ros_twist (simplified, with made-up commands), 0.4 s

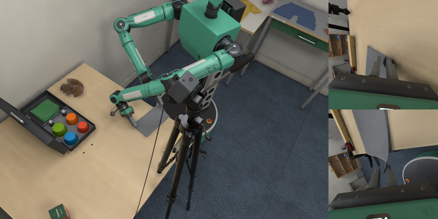R 415 79 22, -15 74 -65, 12 -64 -76, 16. L 660 127 23, -15 74 -65, 12 -64 -76, 15. Base. Camera 1129 855 1418, -41 -42 -81, -81 58 11

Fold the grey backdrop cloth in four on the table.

right_twist: {linear: {x: 0.006, y: -0.015, z: 0.008}, angular: {x: -0.01, y: 0.01, z: -0.01}}
right_gripper: {position: 0.016}
left_twist: {linear: {x: 0.003, y: -0.019, z: 0.006}, angular: {x: -0.03, y: -0.01, z: -0.01}}
left_gripper: {position: 0.016}
cmd_vel: {linear: {x: 0.000, y: 0.000}, angular: {z: 0.000}}
